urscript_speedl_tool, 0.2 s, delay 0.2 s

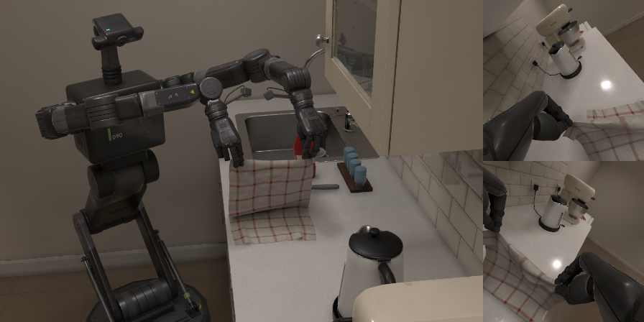R -43 746 1488, 17 99 3, 25 -1 -97, 0, tips 17 39 125, 24 49 125, 6 48 124, -10 43 56, -22 42 51. L 159 738 1506, -5 100 -3, -43 0 90, 0, tips 15 -48 123, 23 -45 124, 5 -47 124, -10 -43 56, -22 -41 51. Base. Camera 1875, -2 45 90, 100 4 0

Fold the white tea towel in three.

speedl(in_tool([-0.050, 0.151, 0.136, -0.09, -0.04, -0.02]), a=5) # right
rq_move(255) # right
set_thumb([0.000, 0.000, 0.000]) # right
set_index([0.000, 0.000, 0.000]) # right
set_middle([0.000, 0.000, 0.000]) # right
set_ring([0.000, 0.000, 0.000]) # right
set_little([0.000, 0.000, 0.000]) # right
speedl(in_tool([0.052, -0.144, 0.130, 0.12, 0.05, 0.01]), a=5) # left
rq_move(255) # left
set_thumb([0.000, 0.000, 0.000]) # left
set_index([0.000, 0.000, 0.000]) # left
set_middle([0.000, 0.000, 0.000]) # left
set_ring([0.000, 0.000, 0.000]) # left
set_little([0.000, 0.000, 0.000]) # left
set_base([0.000, 0.000, 0.00])
